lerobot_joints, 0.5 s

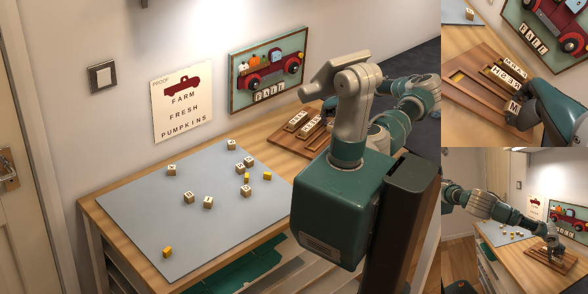R joints 80 95 -109 67 134 -35 -52, 388 -666 44, -1 -1 -100, 100 -1 -1, 19, tips 15 22 124, 15 67 126, 6 45 63, -10 43 56, -22 42 51. Torso joints 683. Base. Camera -325 937 1220, 48 -64 -60, -80 -61 0
{"j1.pos": 79.9, "j2.pos": 95.2, "j3.pos": -108.7, "j4.pos": 66.9, "j5.pos": 134.2, "j6.pos": -35.3, "j7.pos": -52.1, "grip.pos": 20, "thumb_x.pos": 15.1, "thumb_y.pos": 21.9, "thumb_z.pos": 124.4, "index_x.pos": 15.4, "index_y.pos": 67.3, "index_z.pos": 125.6, "middle_x.pos": 6.4, "middle_y.pos": 44.9, "middle_z.pos": 63.0, "ring_x.pos": -9.9, "ring_y.pos": 43.4, "ring_z.pos": 55.7, "little_x.pos": -21.8, "little_y.pos": 41.9, "little_z.pos": 50.9, "t1.pos": 682.5, "forward.pos": 0.0, "left.pos": 0.0, "turn_left.pos": 0.0}

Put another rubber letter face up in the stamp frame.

{"j1.pos": 80.2, "j2.pos": 96.3, "j3.pos": -106.4, "j4.pos": 68.0, "j5.pos": 130.7, "j6.pos": -36.9, "j7.pos": -49.4, "grip.pos": 23, "thumb_x.pos": 15.1, "thumb_y.pos": 20.5, "thumb_z.pos": 124.4, "index_x.pos": 15.4, "index_y.pos": 72.8, "index_z.pos": 125.6, "middle_x.pos": 6.4, "middle_y.pos": 43.2, "middle_z.pos": 73.0, "ring_x.pos": -9.8, "ring_y.pos": 40.2, "ring_z.pos": 65.7, "little_x.pos": -21.1, "little_y.pos": 39.3, "little_z.pos": 58.6, "t1.pos": 682.6, "forward.pos": 0.1, "left.pos": 0.0, "turn_left.pos": 0.0}
